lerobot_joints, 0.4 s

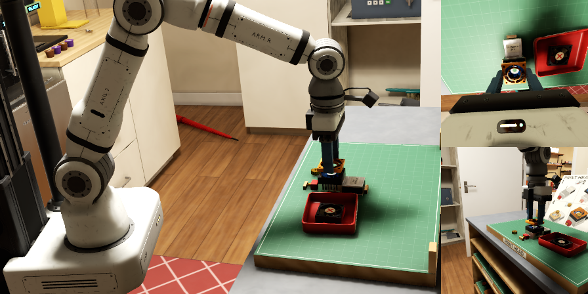R joints 0 24 94 0 62 15, 601 -3 96, 0 0 -100, -25 -97 0, 49. Torso joints 394. Camera 549 -1164 685, -14 90 -42, 99 9 -12
{"j1.pos": 0.2, "j2.pos": 23.8, "j3.pos": 94.3, "j4.pos": -0.2, "j5.pos": 61.8, "j6.pos": 14.6, "grip.pos": 44, "t1.pos": 393.8}

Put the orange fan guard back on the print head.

{"j1.pos": 0.2, "j2.pos": 24.1, "j3.pos": 94.8, "j4.pos": -0.2, "j5.pos": 61.0, "j6.pos": 14.6, "grip.pos": 35, "t1.pos": 393.8}
